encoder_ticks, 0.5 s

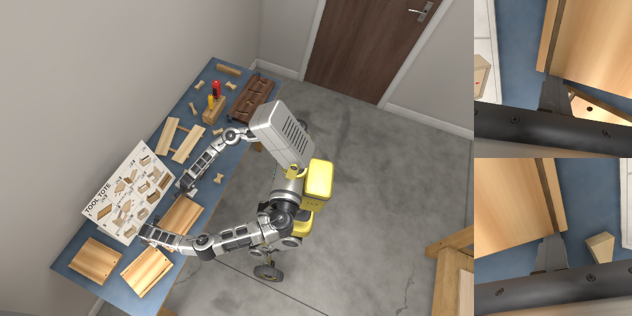R joints 84 -11 -121 49 -87 61 -8, 533 51 14, 20 -5 -98, 93 -31 20, 0. L joints 79 31 -106 41 -76 57 -101, 615 323 16, 19 -8 -98, -93 30 -20, 0. Torso joints 447. Base. Camera 149 643 1473, 10 -51 -85, -97 -24 3
3001,1922,674,2600,1058,2744,1957,0,2942,2404,843,2510,1181,2700,904,0,447,0,0,2048

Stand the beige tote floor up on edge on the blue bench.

3065,1939,704,2689,1063,2759,2002,0,3019,2463,805,2649,1198,2719,958,0,447,0,0,2048
